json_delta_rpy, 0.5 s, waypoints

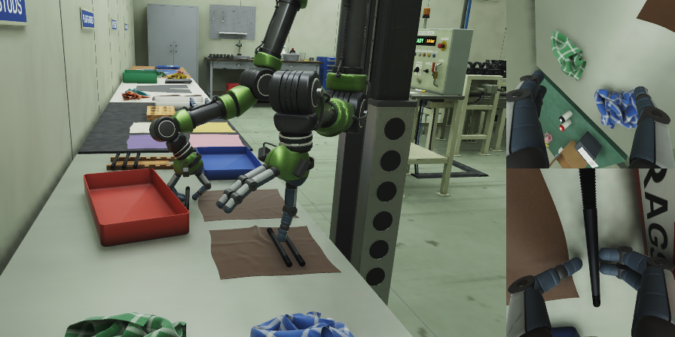R 435 -78 821, 0 0 -100, 100 -7 0, 21, tips 0 -19 129, 12 19 130, -12 18 130. L 355 511 1003, 53 20 -82, -77 -28 -57, 126, tips 0 75 145, 12 -74 147, -12 -74 147. Base. Camera 523 1224 1316, -21 -94 -29, -98 21 4

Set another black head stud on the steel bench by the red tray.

{"right": {"position": {"x": 0.0, "y": -0.2, "z": -1.4}, "rotation": {"roll": 0.0, "pitch": -0.1, "yaw": 0.0}, "grip": 0.10, "thumb": {"thumb_x": 0.0, "thumb_y": 8.7, "thumb_z": -0.4}, "index": {"index_x": 0.0, "index_y": 0.3, "index_z": 0.1}, "middle": {"middle_x": 0.0, "middle_y": -0.9, "middle_z": 0.1}}, "left": {"position": {"x": 0.2, "y": -0.1, "z": 0.0}}}
